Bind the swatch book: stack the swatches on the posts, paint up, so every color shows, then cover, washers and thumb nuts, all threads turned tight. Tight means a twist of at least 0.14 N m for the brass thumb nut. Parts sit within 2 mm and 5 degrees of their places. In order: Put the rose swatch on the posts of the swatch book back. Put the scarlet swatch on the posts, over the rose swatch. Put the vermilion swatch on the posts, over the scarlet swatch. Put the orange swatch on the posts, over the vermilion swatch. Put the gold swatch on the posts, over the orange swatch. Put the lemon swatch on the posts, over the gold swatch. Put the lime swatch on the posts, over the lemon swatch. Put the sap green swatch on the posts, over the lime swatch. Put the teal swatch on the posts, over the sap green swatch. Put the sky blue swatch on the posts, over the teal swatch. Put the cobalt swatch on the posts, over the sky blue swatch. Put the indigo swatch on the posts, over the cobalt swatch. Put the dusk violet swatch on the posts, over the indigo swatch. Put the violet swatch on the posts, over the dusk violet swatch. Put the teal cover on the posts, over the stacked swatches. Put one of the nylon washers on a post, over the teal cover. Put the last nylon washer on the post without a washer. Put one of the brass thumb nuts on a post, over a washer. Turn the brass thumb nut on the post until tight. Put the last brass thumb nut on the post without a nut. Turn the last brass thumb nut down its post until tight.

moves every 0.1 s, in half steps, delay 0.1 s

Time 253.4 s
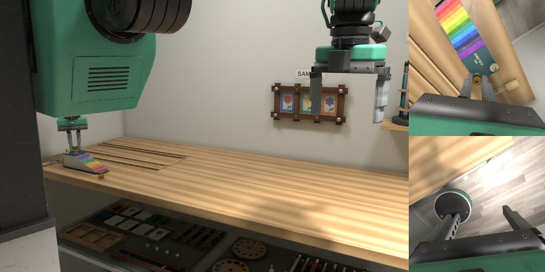C512 R558528412499600500566501424110e529418342 L362589594500600500401500483019e313463559

L498500498500620502500
L498500498500618502500
L498500498500618502500
L500500498500620502500
L500500498502620502500e503502504
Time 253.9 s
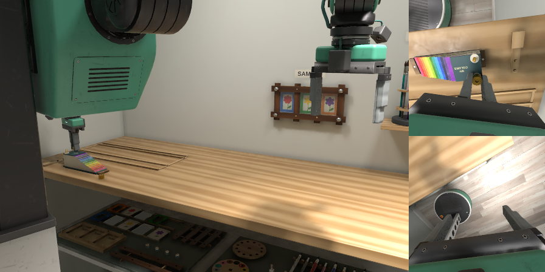C512 R558528412499600500566501424110e529418342 L362589594500600500442500582019e313462560

L498500498502620502500
L498500498502620502500
L498500498502620502500
L500500498502618502500e500502500
L500500498502620502500
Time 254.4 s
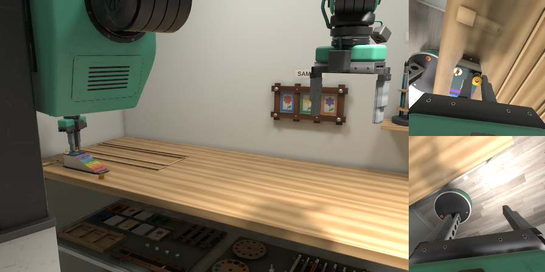C512 R558528412499600500566501424110e529418343 L362589594500600500549500587019e314461561

L498500498502620502500
L498500498500618502500
L500500498500618502500
L500500498502614502500e498502498
L500498498502586502500
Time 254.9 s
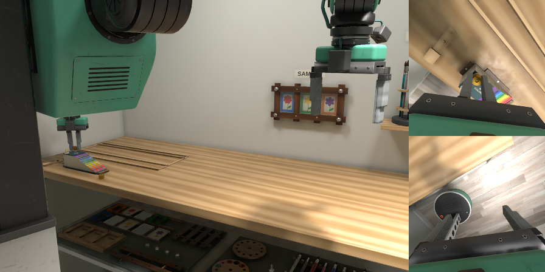C512 R558528412499600500566501424110e529418342 L362589594500600500600500495019e314461561

L498498498500558500500
L498498498500544500500
L500498498500540502500
L500498500500538502500
L500498498500536500500
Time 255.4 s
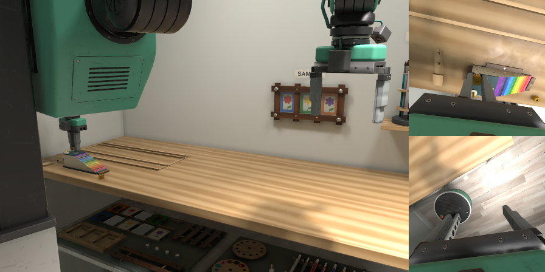C512 R558528412499600500566501424110e529418342 L362589594500600500584500446019e314461561

L500498498502522500500
hold
hold
L500498498500500500510
L500498498500500500509
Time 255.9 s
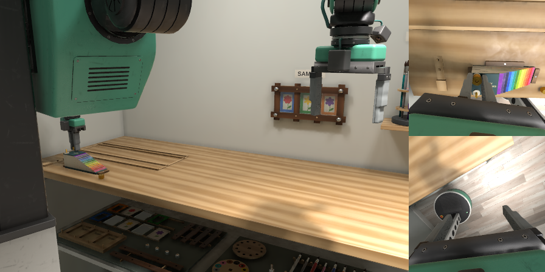C512 R558528412499600500566501424110e529418342 L362589594500600500576500435019e314461561

hold
hold
L498500498500492500500
L498500498500454500500
L498498498500410498500
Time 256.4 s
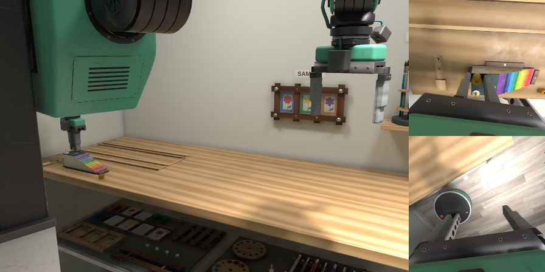C512 R558528412499600500566501424110e529418342 L362589594500600500580500440028e315461561

L500498498500390498500
L500498498500388500500e495506497
L500498498500388500500
L500498500500388498500
L500500498500388498500
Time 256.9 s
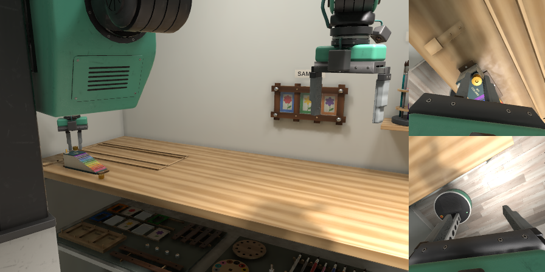C512 R558528412499600500566501424110e529418343 L362589594500600500593500537028e314462561

L500498498500388500500
L500498498500386500500e493506493
L500498498500386498500
L500498498500388498500
L498498498500388498500
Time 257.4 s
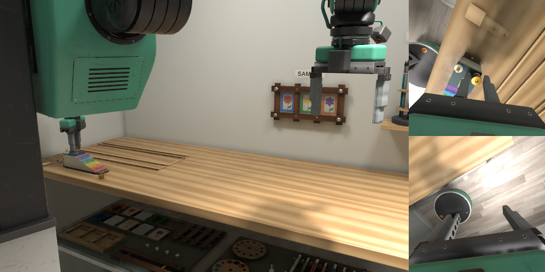C512 R558528412499600500566501424110e529418342 L362589594500600500513500599028e313463560

L498498498500386498500
L500498498500386498500
L500498498500388500500
L500498498500388500500e495508497
L499498496500388498500
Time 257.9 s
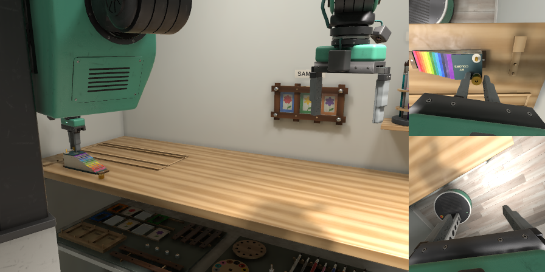C512 R558528412499600500566501424110e529418342 L362589595499600500420499559028e313462560

L500498498500386498500
L498500498500388498500
L500500498500396498485
L500498498500434498500
L500498498500476500500
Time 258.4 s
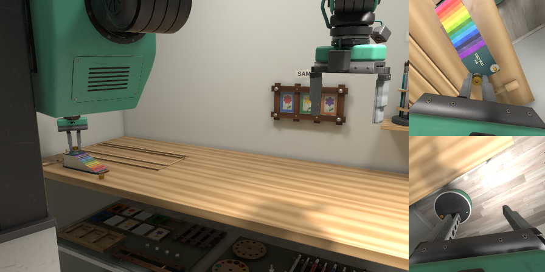C512 R558528412499600500566501424110e529418342 L362589594500600500406500465020e313463559

hold
L500498498500508500500
L500498498500548500490e498500498
L500498498500590500500
L500498498500610502500
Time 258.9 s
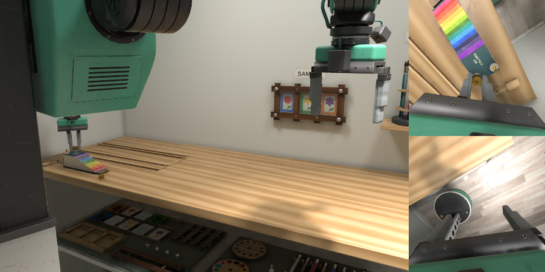C512 R558528412499600500566501424110e529418343 L362589594500600500401500484020e312463559

L498498498502614502500
L498498498502614500500e497500496
L498498498500612502500
L500498498500612502500
L500498498500614502500
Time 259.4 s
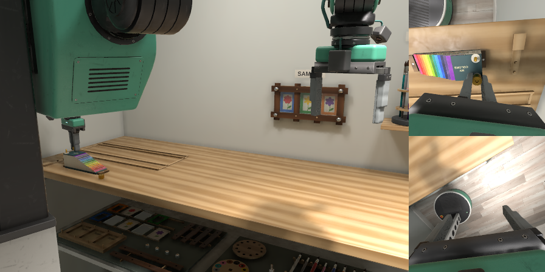C512 R558528412499600500566501424110e529418342 L362589594500600500438500578019e313463559

L500498498502616502500
L498498498502614502500
L498498498502614502500e498502498
L498498498502614502500
L498498500502614502500
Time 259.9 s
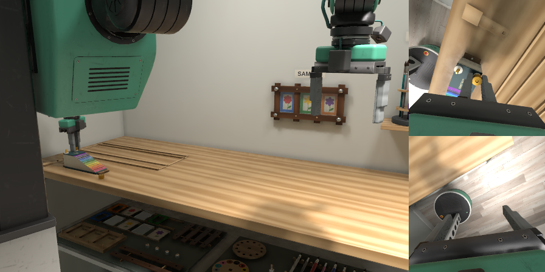C512 R558528412499600500566501424110e529418342 L362589594501600500539500592019e313462560

L498498500502614502500
L500498500502614502500
L500498500502608502500
L498498498500480500500
hold
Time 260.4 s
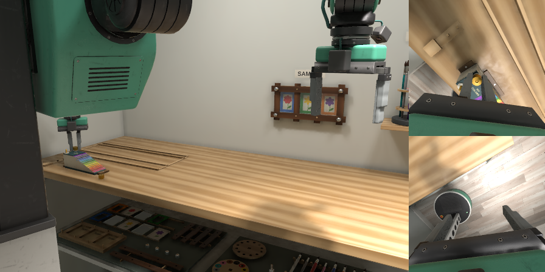C512 R558528412499600500566501424110e529418342 L362589594500600500597500524019e314461561

hold
hold
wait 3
L500498498500502500500
L500498498500508500500
L500498498500516500500
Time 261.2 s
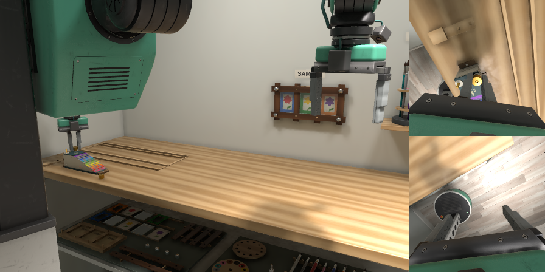C512 R558528412499600500566501424110e529418342 L362589594500600500588500548019e314461561

L500498498500522500500
L498498498502522500500
L498498500502522500500
L496498501500522500500
L498498500500514500500
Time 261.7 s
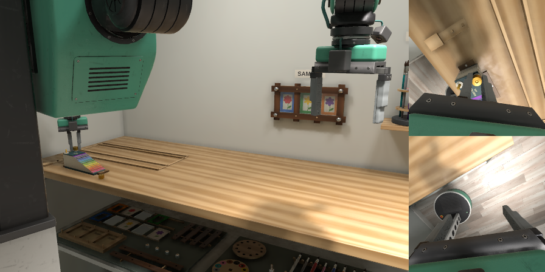C512 R559528412499600500566501424110e529418342 L362589594500600500595500533019e315461561

hold
hold
L498498500502502500514
hold
L496498501500502500500
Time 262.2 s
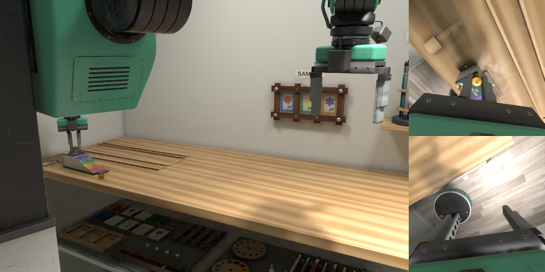C512 R558528412499600500566501424110e529418342 L362589594500600500596500527029e315461561

hold
L502486498
L503460495502496500500e487484480
L514452484500478500500e484482476
L532466469500448500500e490494485
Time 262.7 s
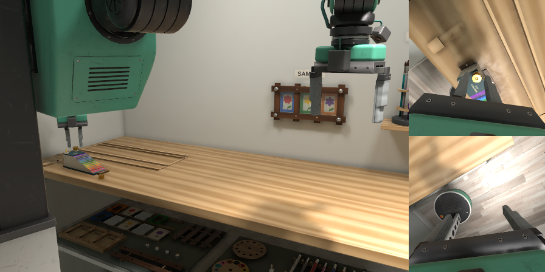C512 R558528412499600500566501425110e529418343 L362584594500600500595500530033e313459559

L544488459500428500500
L550506458500422498500
L550514458500422498500
L548516458498422500500
L548516456498420498500
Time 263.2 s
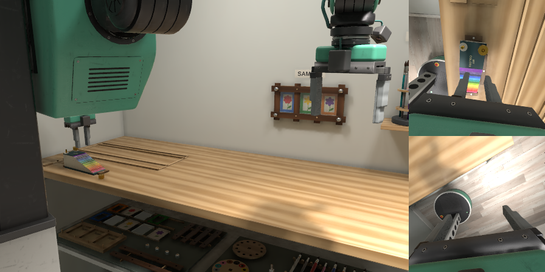C512 R559528412499600500566501424110e529418342 L374583583500600500556500583033e313461560

L550514454500420498500
L548514456500420500500
L548514456500420500500
L550516456500420498500
L550516458500420498500
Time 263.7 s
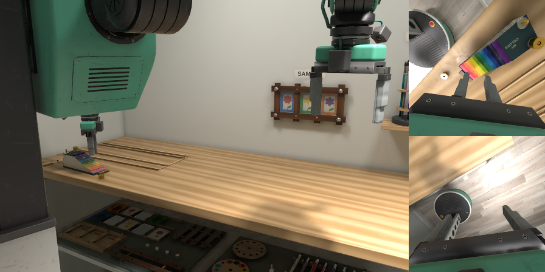C512 R558528412499600500566501424110e529418342 L388588571500600500485500599033e318469566

L550514456498418500500
L548514456498420500500
L544514459500426498500
L537512466500436498500
L527506476500456500500
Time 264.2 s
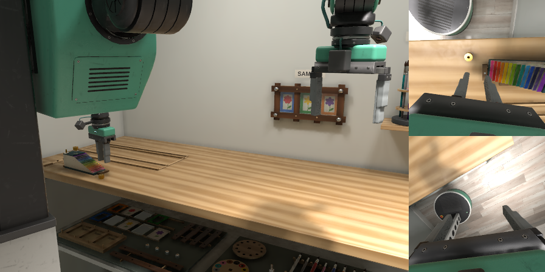C512 R559528412499600500566501424110e529418342 L401592560500600500423500564033e327480574

L510502488500480500500
L501500496
hold
hold
L489512481
L480528465
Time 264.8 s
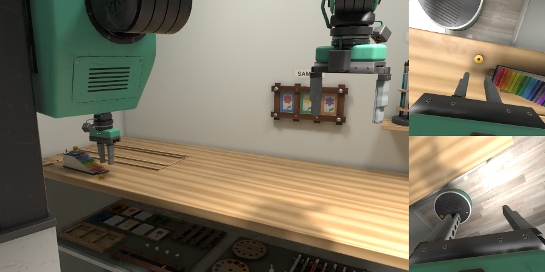C512 R558528412499600500566501424110e529418342 L403593558500600500415500553033e329484576

L480544463
L484552474e524526512
L492542485
L497524496
L498512498
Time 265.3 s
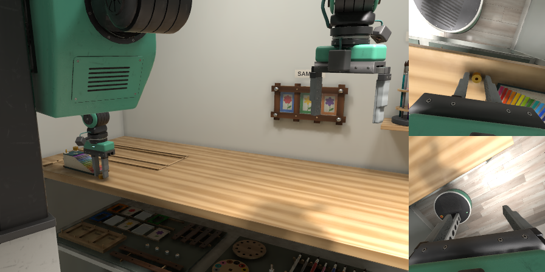C512 R558528412499600500566501424110e529418342 L399603551500600500415500553033e333489577

hold
hold
hold
L498502498500500500479
hold
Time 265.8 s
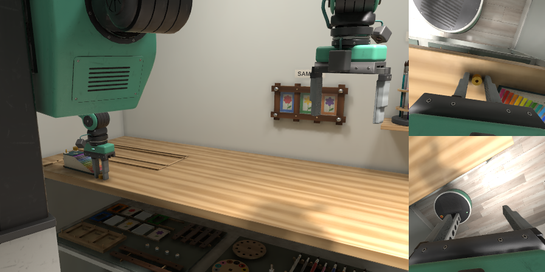C512 R558528412499600500566501424110e529418342 L399605551500600500415500553033e333489578

hold
hold
L498500498
L498480500
L498454500500500500490
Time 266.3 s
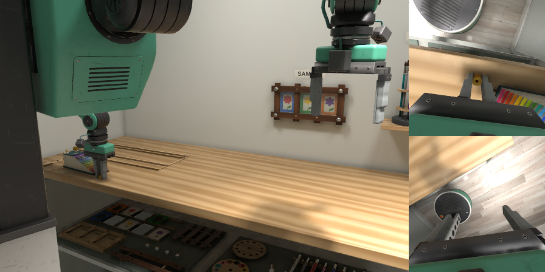C512 R558528412499600500566501424110e529418342 L399605551500600500415500553019e333489578

L500420502
L495400507
L471404525
L445422547
L421456565
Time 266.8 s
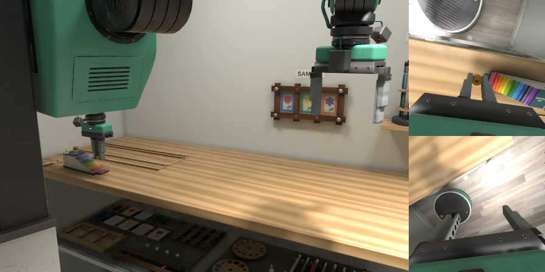C512 R559528412499600500566501424110e529418342 L397585554500600500415500553019e323476571

L406486575
L399498578e463448445
L399498578
L402498576502500500500
L408500571
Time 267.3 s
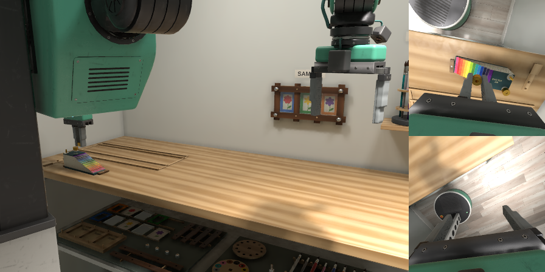C512 R558528412499600500566501424110e529418342 L373579574500600500415501553019e310458555

L430508555
L455514535
L478510516
hold
hold
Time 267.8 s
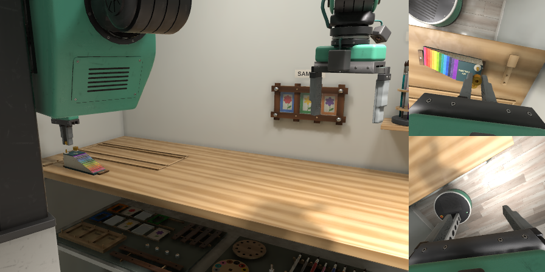C512 R558528412499600500566501424110e529418342 L357582588501600500415501553019e309454553

L499498496
hold
L497502496
L499502492
L499502492
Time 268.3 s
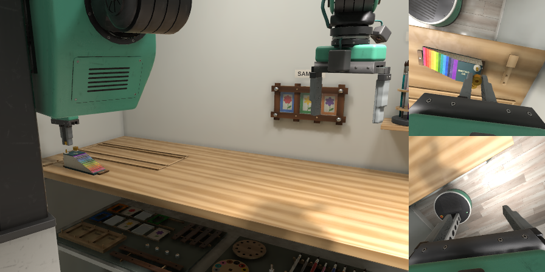C512 R558528412499600500566501424110e529418342 L357582587500600500415500553019e310454553

L497504492
L497506492
L497506492
L497504492
L497506492
